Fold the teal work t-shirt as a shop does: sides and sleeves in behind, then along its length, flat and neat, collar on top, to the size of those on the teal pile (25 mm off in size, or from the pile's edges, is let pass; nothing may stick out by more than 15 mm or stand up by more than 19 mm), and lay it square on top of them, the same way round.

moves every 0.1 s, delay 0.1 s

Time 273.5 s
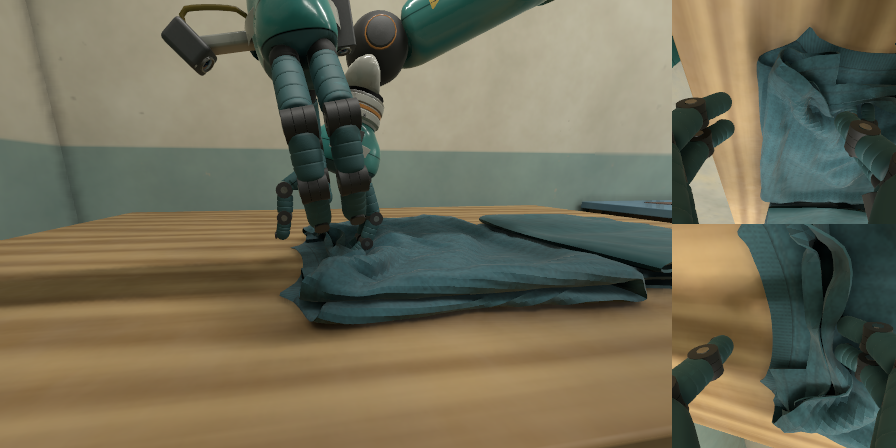C513 R493518318470595493594531513079t500452646i512548647m488548647e579433315 L498502292520598503486500599078t500548645i512453647m488453647e413445274 E478512

R489499498
R489500498
R489500497
R489500497
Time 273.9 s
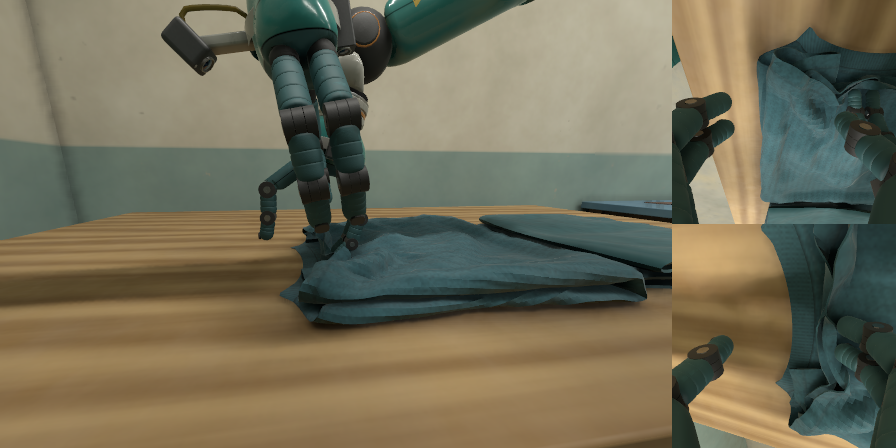C513 R488518317470595493594531513079t500452646i512548647m488548647e574432317 L498502292520598503486500599078t500548645i512453647m488453647e413445274 E478512

R489500498
R490500498
R490500497e489496501
R490500497
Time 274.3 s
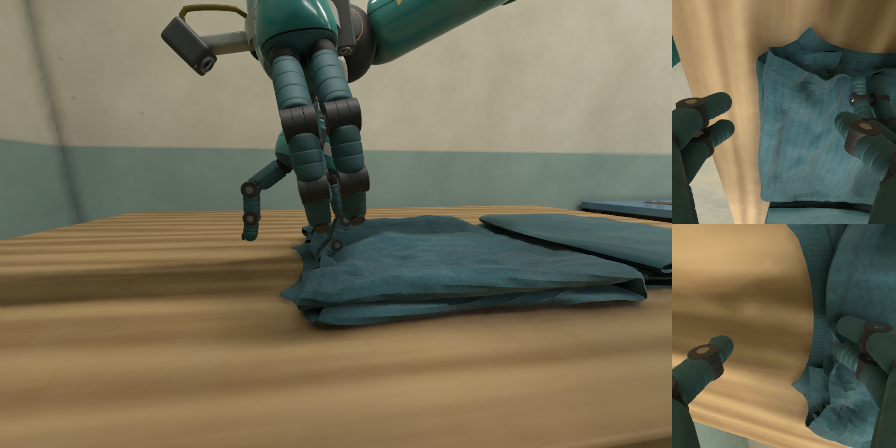C513 R483518316470595493594531513079t500452646i512548647m488548647e569432318 L498502292520598503486500599078t500548645i512453647m488453647e413445274 E478512

R490499498
R490499498
R490500498
R491500497
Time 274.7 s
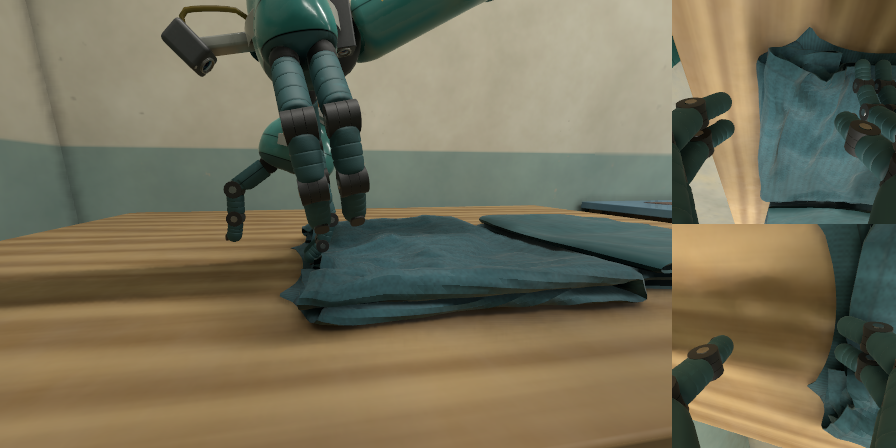C513 R479518315470595493594531513079t500452646i512548647m488548647e564431318 L498502292520598503486500599078t500548645i512453647m488453647e413445274 E478512

R492499498
R492498498
R492497498
R492497498
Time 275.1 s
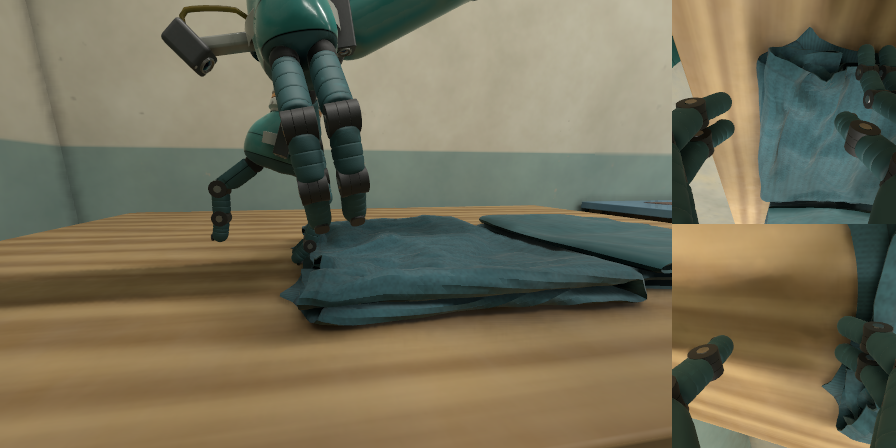C513 R475518314470595493594531513079t500452646i512548647m488548647e561430319 L498502292520598503486500599078t500548645i512453647m488453647e413445274 E478512

hold
hold
R500500500
hold
R499499501t500505500i500496500m500496500 L500500500500501500500t500495500i500504500m500504500
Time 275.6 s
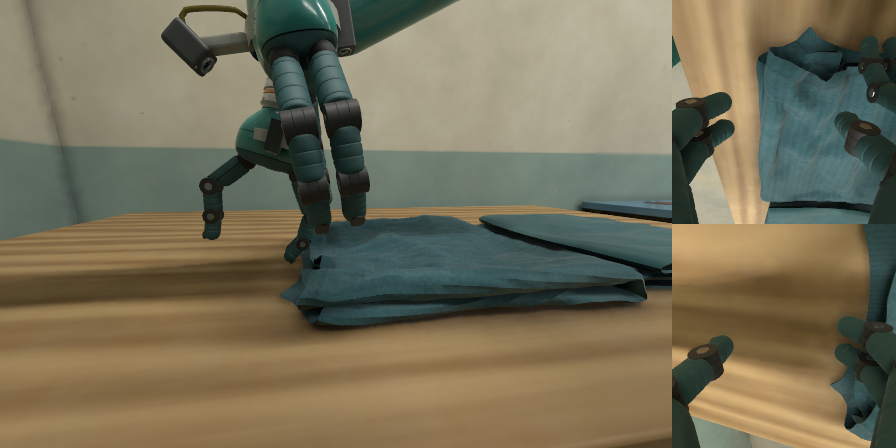C513 R473517313470595493594531513079t500452646i512548647m488548647e559430319 L498502292520598503486500599078t500548645i512453647m488453647e413445274 E478512

R499496502501500500500t500512500i500488500m500488500 L499499500501505500500t500487500i500512500m500512500
R498492503501500499500i500488500m500488500 L499499500502509501500t500488500
R498490505501500497500t500511500i500488500m500488500 L499499499502511501500t500489500i500512500m500512500
R498490506501500497500t500501500i500499500m500499500 L500498499502511501500t500499500i500502500m500501500
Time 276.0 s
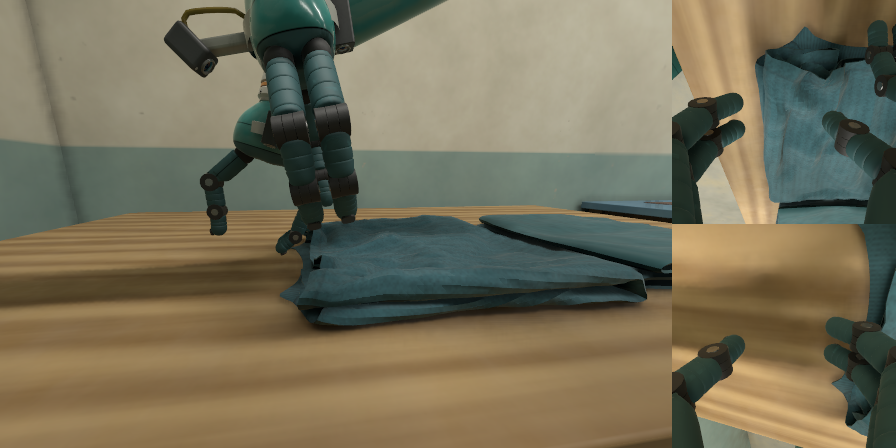C513 R473515314471596494595529513058t500462646i512538647m488538647e559429318 L497502292520598503495498600057t500537646i512463647m488463647e413446274 E478512

R499491506501500497500t500506499i500495499m500495499 L499498499502512501500t500494499i500505499m500505499
R499491507501500497500t500505500i500495500m500495500 L499499500502513501500t500498500i500501500m500501500
R500491508501500497500t500505500i500495500m500495500 L499500500502513501500t500494499i500505499m500505499
R501491509501500496500t500501500i500499500m500499500 L499500499503513501500t500498500i500503500m500503500
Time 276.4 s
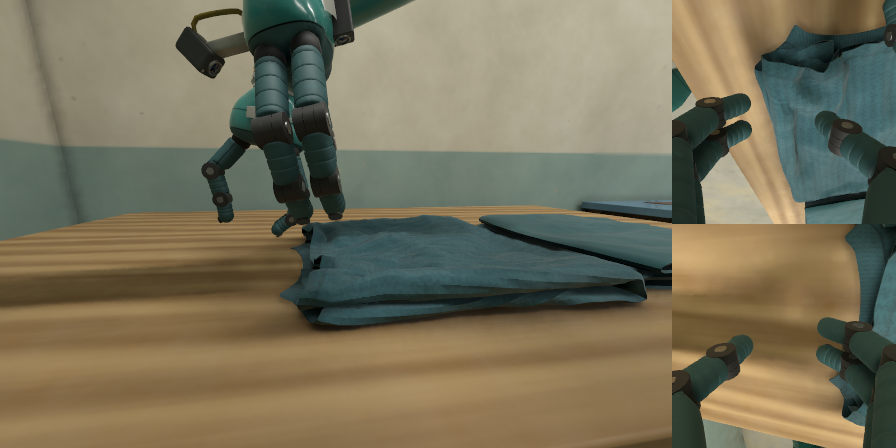C513 R472511317475597496596525514049t500467645i512533646m488533646e557428318 L497501292519598502511495599048t500533645i512467646m488467646e413446274 E478512

R501492510501500496500t500507498i500495499m500495499e494494497 L499500499503514501500t500496500i500503500m500503500
R501492511501500496500t500501500i500498500m500498500 L499500500502515501500t500492498i500506499m500506499
R503492511500500496500t500504500i500497500m500497500 L499500500502515501500t500498500i500501500m500501500
R504493512501500496500t500497501i500501501m500500501 L499500500503515501500t500502501e502498500
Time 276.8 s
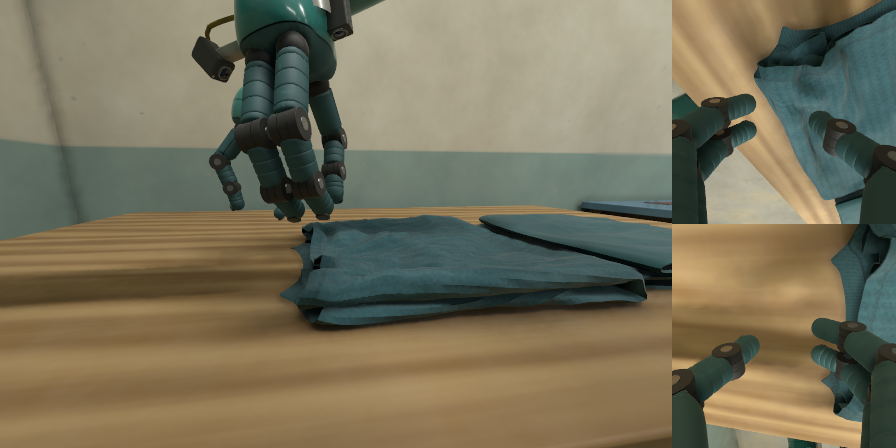C513 R473507322481598497597519514040t500472645i512529646m488529646e555426317 L496501292518598502535491593037t500526644i512472646m488472646e413447275 E478512

R504494512501500495500 L499500500503515502500
R504494512501500495500i500501500m500501500 L499500500502515501500t500503501
R504495513501500496500t500499500 L499501500502515501500
R505496514501500495500 L499501500502515501500
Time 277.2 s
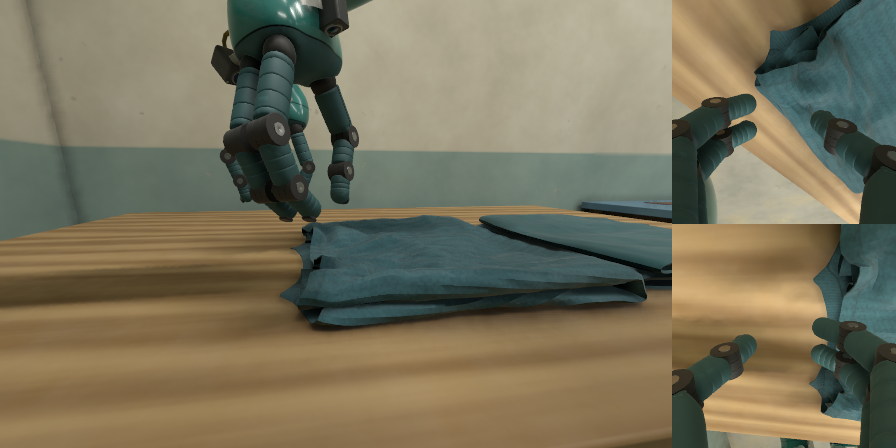C513 R475504327488599498598512514042t500470646i512529647m488529647e553425316 L496501292517599502556489582041t500530646i512471646m488471646e414447275 E478512

R506496514501500495500 L500502500502515501500
R506497513501500495500 L499502500503515501500
R507498513501500495500 L499502500503515501500
R507498513501500495500 L499502500502515501500
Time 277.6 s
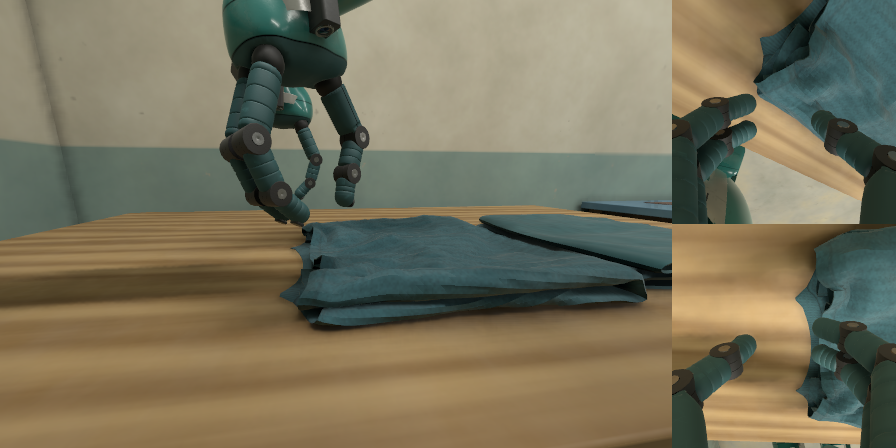C513 R478503333495600499599505515042t500470645i512529646m488529646e551425316 L496502292516599503573486567041t500530646i512471646m488471646e414449275 E478512

R508498513501500495500 L499502500502515501500
R508499513501500495500 L499502500502515501500
R508501512501500496500 L499503500502514501500
R508501511501500496500 L499503500502513501500
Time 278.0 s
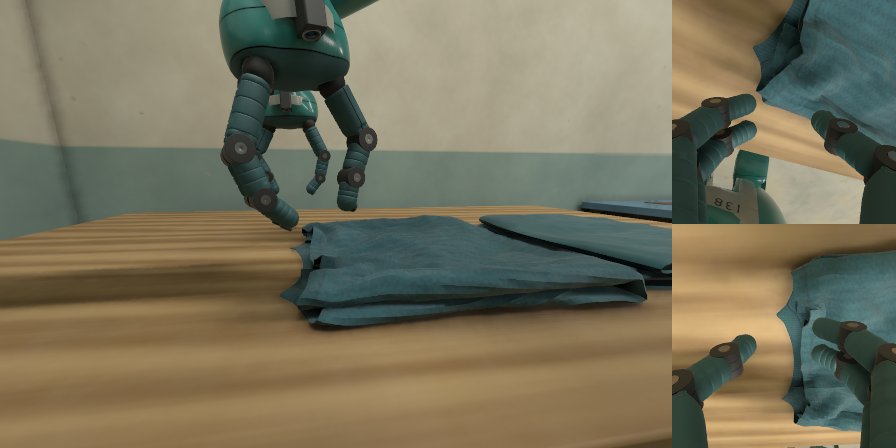C513 R481502339502600501599497515042t500470645i512529646m488529646e549426317 L495503292515599502587486548041t500530646i512471646m488471646e414450276 E478512

R509502510501500496500 L499503500502513501500
R509503509500500496500 L499503500501513501500
R509504509500500496500 L499504501501513501500
R508504507501500496500 L499504501501512500500
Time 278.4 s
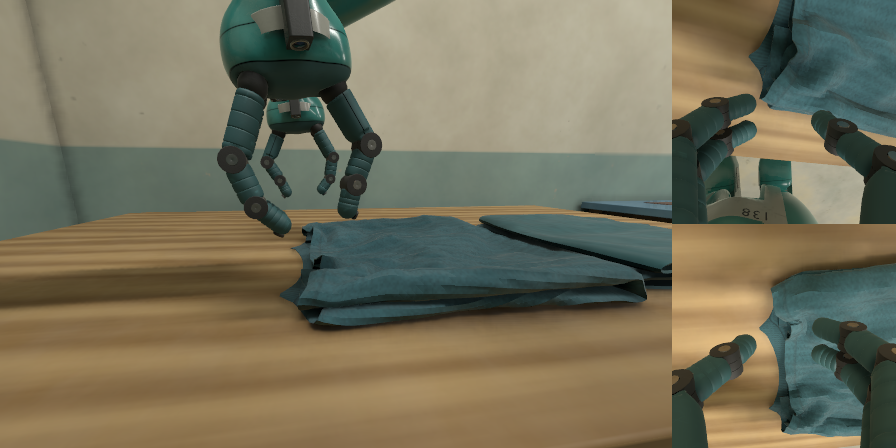C513 R485503343508600501599492515042t500470645i512529646m488529646e549427317 L495505292514599502595486530041t500530646i512471646m488471646e414452276 E478512

R508505505501500496500 L499504500501511500500
R509506504 L500504500502509500500
R506504502500500499500 L500503500501506500500
hold
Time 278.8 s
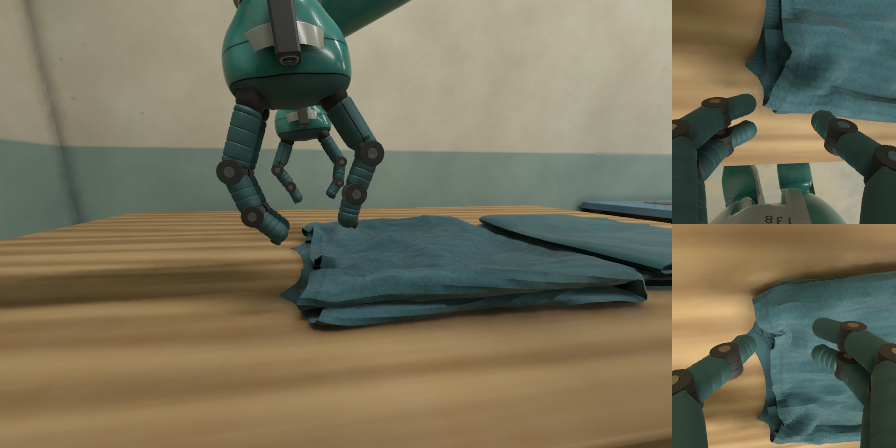C513 R489505345513599502598487515042t500470645i512529646m488529646e549428318 L494506292514599502598486514041t500530646i512471646m488471646e414454276 E478512

hold
hold
R500500500
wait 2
R499500500 L498500500 B499499501
R498500500e495497498 L497500500 B499497501
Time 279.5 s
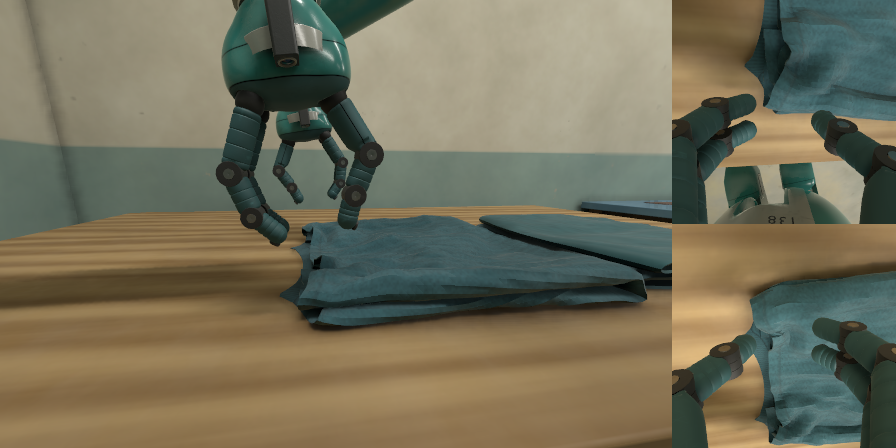C513 R489505345513599502598487515042t500470645i512529646m488529646e549428318 L494506292514599502598486513041t500530646i512471646m488471646e413454276 E478512

R497500500500501500500e494497498 L497500500 B499495502
R496500500e495499499 L496500500 B498494502
R496500500e495500500 L495500500500501500500 B498493503
R495500499e495501500 L494500499 B498492503
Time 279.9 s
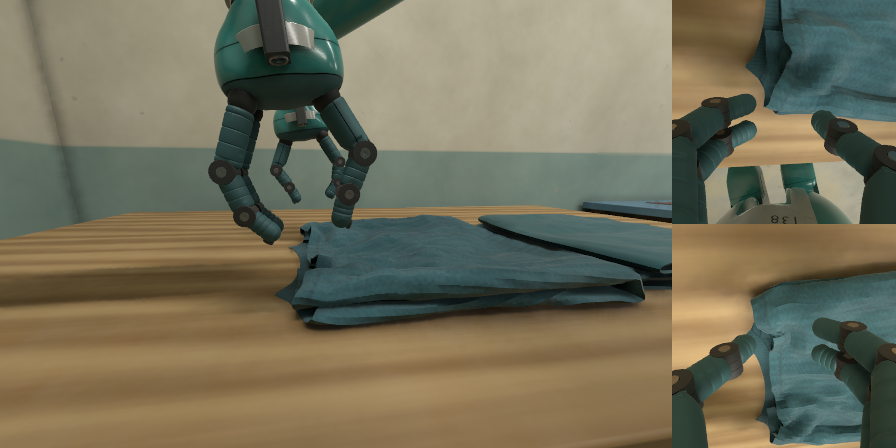C513 R488505345513599502598487514042t500470645i512529646m488529646e547427317 L493506292514599502598486514041t500530646i512471646m488471646e412454276 E478512

R494500500500501500500e495501500 L493500500 B497491504
R494501500e494502501 L492501500500501500500 B497490504
R493499500500501500500 L492500499 B497489504
R493500500 L491500500500501500500 B496488505
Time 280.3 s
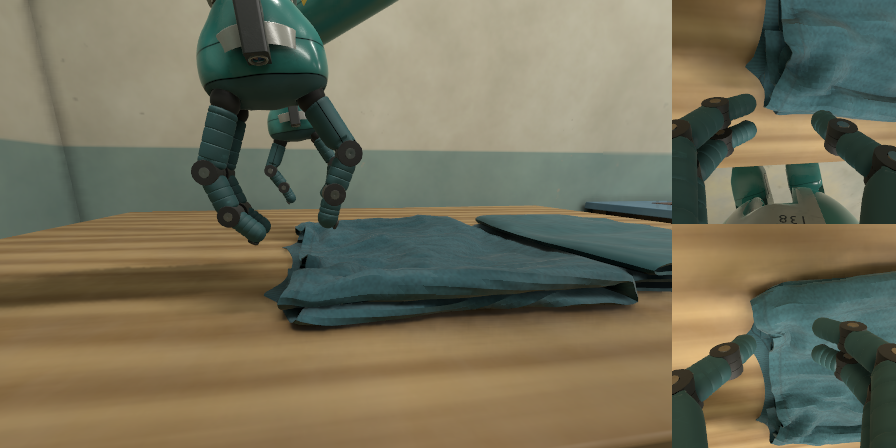C513 R485505345513599502598487513042t500470645i512529646m488529646e545428317 L490506292514599502598486512041t500530646i512471646m488471646e409455274 E478512

R492501500500501500500 L490500500 B496487505
R492500499 L490500499500501500500 B496487505
R491500500500501500500 L489500500500501500500 B496486506
R490500500500502500500 L488500500500501500500 B495485506
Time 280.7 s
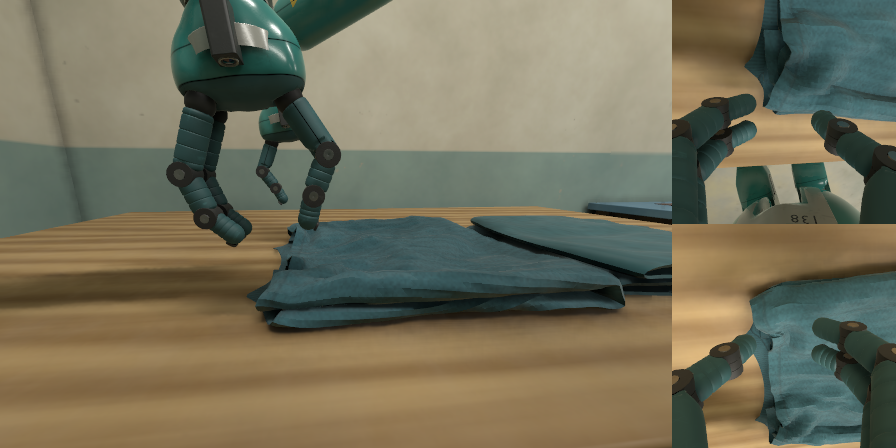C513 R482505345513599502598487511042t500470645i512529646m488529646e541429317 L485506292514599502598486511041t500530646i512471646m488471646e405455272 E478512

R491500500 L488500500500501500500 B495485506
R491500500501501500500 L489500500500502501500 B495485506
R490500500501501500500 L488500500 B495484507
R490500501500501500500 L488500500499501500500 B495484507
